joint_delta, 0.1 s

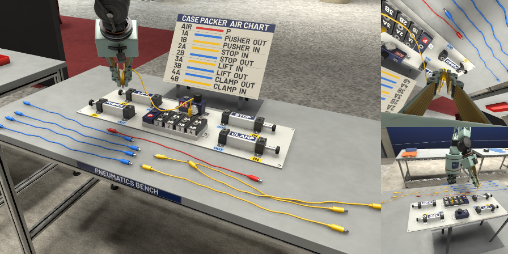R joints 14 44 97 59 29 -98, 972 -96 169, 45 31 -84, -55 83 2, 12. Torso joints 167. Camera 128 -725 567, 80 34 -49, 41 -91 3

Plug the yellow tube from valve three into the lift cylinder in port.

R492527487685495349488
